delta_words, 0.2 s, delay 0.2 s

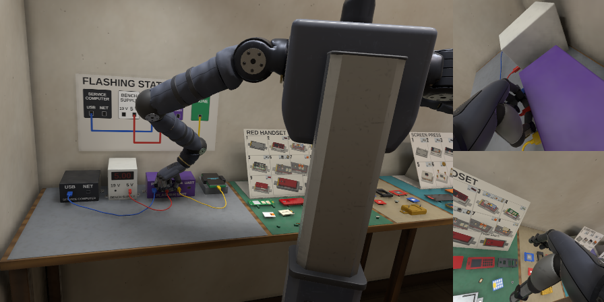R 500 225 1204, 0 100 0, 19 0 98, 96, tips 15 -12 123, 21 106 124, 4 106 125, -13 107 122, -28 104 102. L -191 510 1149, -2 100 2, 95 1 31, 1, tips 16 -35 106, 18 -57 108, 7 -45 63, -10 -43 56, -22 -41 51. Base. Camera 1341, 2 27 96, 100 -8 0

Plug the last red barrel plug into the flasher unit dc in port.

R right 0 L right 1 away 1 open 7t500505500i499495499m500500500r500500500l500500500 B500500500
